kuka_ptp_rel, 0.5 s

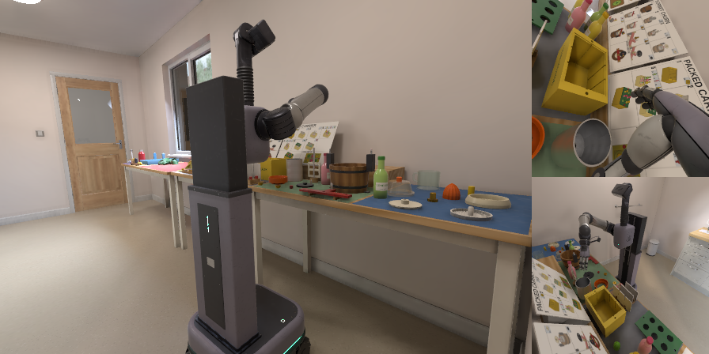R joints 118 7 75 73 -69 -52 16, 534 167 1007, 0 0 -100, 65 76 0, 81, tips 13 -31 89, 18 110 90, 3 111 91, -11 111 87. Torso joints 682. Base. Camera -658 -768 998, 72 68 -15, 68 -73 -3

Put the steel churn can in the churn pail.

PTP_REL {A1 0.14, A2 0.12, A3 -0.01, A4 0.28, A5 -0.05, A6 0.05, A7 0.18}
SET_base({forward 51.0, left 53.4, turn_left -4.34})
